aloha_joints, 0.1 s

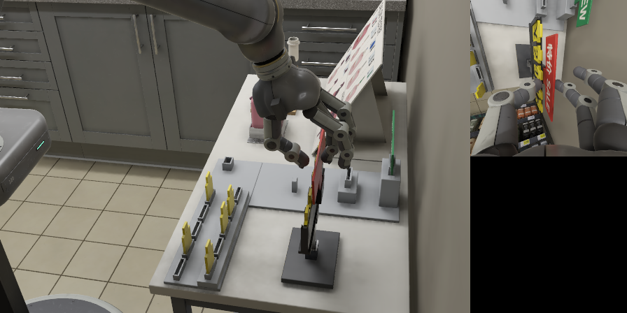R joints 19 32 26 84 -29 54 -2, 760 0 260, 36 5 -93, 93 -6 36, 21, tips 0 -25 176, 30 54 178, 0 19 181, -30 54 178. Torso joints 736. Base. Camera 813 -834 835, -19 80 -57, 98 19 -6
[0.340, 0.550, 0.454, 1.473, -0.509, 0.936, -0.035, 0.14, 0.000, -0.025, 0.176, 0.030, 0.054, 0.178, 0.000, 0.019, 0.181, -0.030, 0.054, 0.178, 0.736, 0.000, 0.000, 0.000]

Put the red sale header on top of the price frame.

[0.339, 0.545, 0.455, 1.451, -0.511, 0.967, -0.050, 0.27, 0.000, -0.042, 0.176, 0.030, 0.040, 0.178, 0.000, 0.033, 0.178, -0.030, 0.040, 0.178, 0.736, 0.000, 0.000, 0.000]
